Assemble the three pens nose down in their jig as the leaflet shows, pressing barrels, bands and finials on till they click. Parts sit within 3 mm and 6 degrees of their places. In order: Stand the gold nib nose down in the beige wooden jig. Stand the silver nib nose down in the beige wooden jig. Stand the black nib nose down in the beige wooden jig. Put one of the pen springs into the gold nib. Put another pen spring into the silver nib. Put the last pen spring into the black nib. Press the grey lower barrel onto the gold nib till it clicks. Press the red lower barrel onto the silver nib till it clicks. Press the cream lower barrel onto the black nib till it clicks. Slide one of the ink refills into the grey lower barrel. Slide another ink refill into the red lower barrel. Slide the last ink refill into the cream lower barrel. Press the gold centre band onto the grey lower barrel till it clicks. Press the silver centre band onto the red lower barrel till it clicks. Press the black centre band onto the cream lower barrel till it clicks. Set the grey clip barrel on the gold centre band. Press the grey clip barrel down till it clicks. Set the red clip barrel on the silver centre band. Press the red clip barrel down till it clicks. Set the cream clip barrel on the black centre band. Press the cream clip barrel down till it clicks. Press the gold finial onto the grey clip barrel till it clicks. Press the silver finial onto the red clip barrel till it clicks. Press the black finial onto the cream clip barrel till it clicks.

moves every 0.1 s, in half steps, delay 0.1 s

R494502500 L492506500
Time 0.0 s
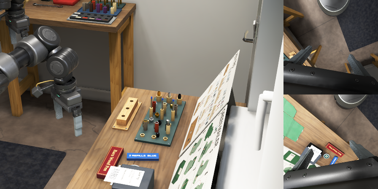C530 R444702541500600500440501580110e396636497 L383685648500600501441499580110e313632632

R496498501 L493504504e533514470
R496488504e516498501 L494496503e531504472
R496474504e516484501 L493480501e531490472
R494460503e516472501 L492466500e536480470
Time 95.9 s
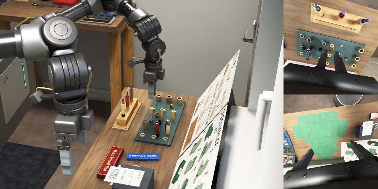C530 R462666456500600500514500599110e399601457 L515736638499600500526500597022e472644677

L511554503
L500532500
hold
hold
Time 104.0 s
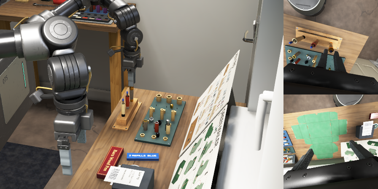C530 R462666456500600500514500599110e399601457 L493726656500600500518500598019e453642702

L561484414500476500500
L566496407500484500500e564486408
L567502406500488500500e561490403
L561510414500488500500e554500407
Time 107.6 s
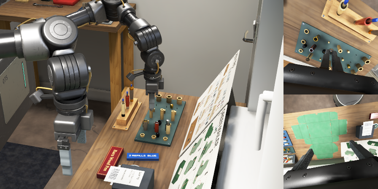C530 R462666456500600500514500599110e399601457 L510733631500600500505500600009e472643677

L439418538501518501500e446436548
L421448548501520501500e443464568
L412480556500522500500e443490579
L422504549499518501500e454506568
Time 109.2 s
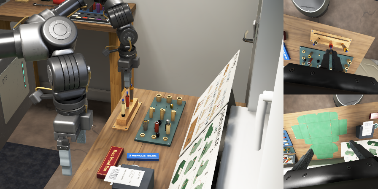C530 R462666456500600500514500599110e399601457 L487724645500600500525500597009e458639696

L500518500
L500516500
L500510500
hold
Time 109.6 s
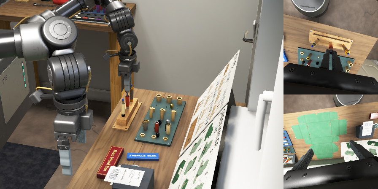C530 R462666456500600500514500599110e399601457 L487728645500600500525500597009e459640696

hold
hold
L500510500
L500518500
L500520500
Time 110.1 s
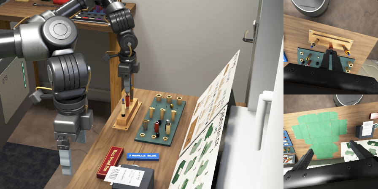C530 R462666456500600500514500599110e399601457 L487729645500600500525500597009e459642696

L500514500
L500512500
L499512501
L499514501
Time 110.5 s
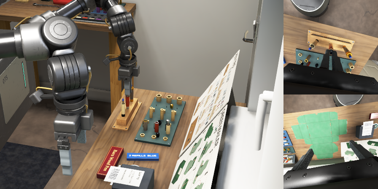C530 R462666456500600500514500599110e399601457 L487732645500600500525500597009e460643696

L500516503
L500522503
L501526504
L501526504
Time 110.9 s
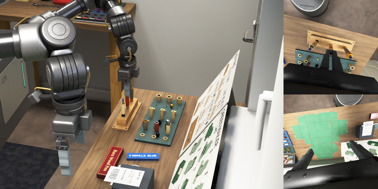C530 R461666456500600500514500599110e399601457 L487733645501600500525500597009e460644696

hold
hold
L501516504e500500500
L500508503
L500498503
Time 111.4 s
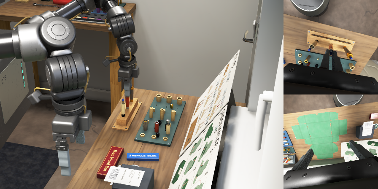C530 R462666456500600500514500599110e399601457 L487733645501600500525500597009e460643696

L499492501
L500490500
hold
hold
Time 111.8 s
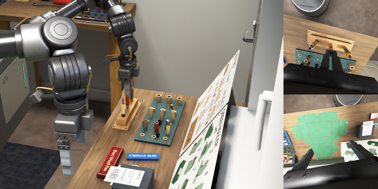C530 R462666456500600500514500599110e399601457 L487732645500600500525500597009e459642696

L500500500
hold
L500502500
L499504499
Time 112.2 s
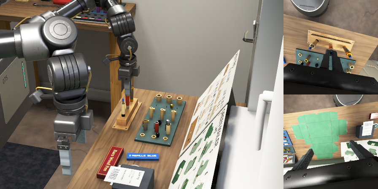C530 R462666456500600500514500599110e399601457 L487732645500600500525500597009e459642696

L499506499
L500506500
L500504500499500501510
hold
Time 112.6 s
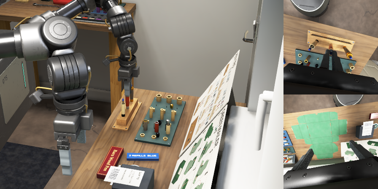C530 R462666456500600500514500599110e399601457 L487733645500600500525500597009e460643696

L499500501500500500500
hold
L500490500
L500474500
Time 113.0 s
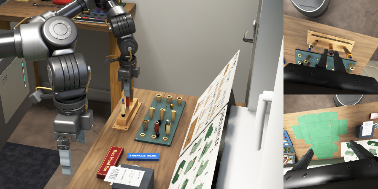C530 R462666456500600500514500599110e399601457 L487733645500600500525500597019e460643696

L516464490
L543464472
L570474454
L585488444e544484422
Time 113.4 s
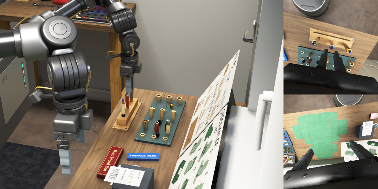C530 R462666456500600500514500599110e399601457 L494726640500600500525500597019e463639690

L591502444
L587514445
L575532454
L562552461
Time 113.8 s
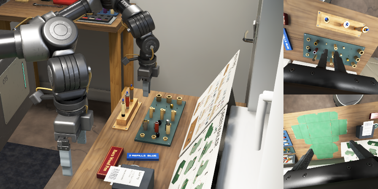C530 R462666456500600500514500599110e399601457 L511728629499600500525500597019e472640673

L545566472
L530576482e527544468
L517570492
L506556497
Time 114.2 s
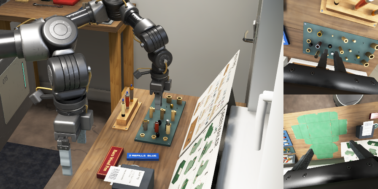C530 R462666456500600500514500599110e399601457 L518741625499600500525500597019e478649665

L501534499
hold
hold
hold
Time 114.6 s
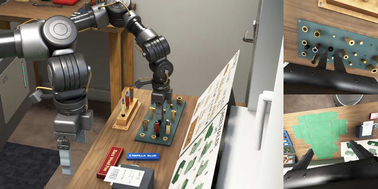C530 R462666456500600500514500599110e399601457 L518746624500600500525500597019e479652665

L499500501
hold
L500506500
L500516500
L500524500
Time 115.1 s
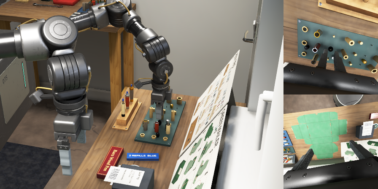C530 R462666456500600500514500599110e399601457 L518747625500600500525500597019e479653665

L500526500
L500522500
L500512500500502500500
L500504500
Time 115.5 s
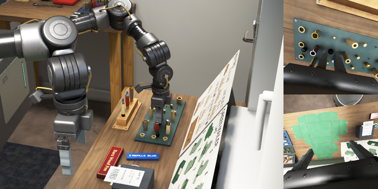C530 R462666456500600500514500599110e399601457 L518752625500600500525500597019e480656665

hold
hold
L500500500500500500481
hold
hold
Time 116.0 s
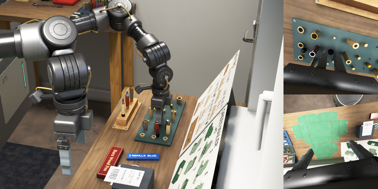C530 R462666456500600500514500599110e399601457 L518752625500600500526500597010e480656665

hold
L499490501
L499470501
L493442501
